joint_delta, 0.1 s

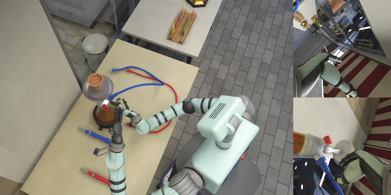R joints 63 0 -65 63 -53 -91 84, 603 84 1009, 88 -45 15, 18 61 77, 31, tips 13 18 104, 18 61 105, 4 61 106. L joints 28 58 13 128 5 11 -94, 424 266 1354, 11 -9 99, -46 88 13, 81, tips 13 10 103, 18 -89 104, 3 -90 105. Torso joints 224. Base. Camera 86 466 2260, 30 -35 -89, -75 -66 0

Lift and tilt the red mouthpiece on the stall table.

R500500500500500500500499t500500500i500501500m500500500 L465438495499632326576500t500500500i500500500m500500500 B500500500
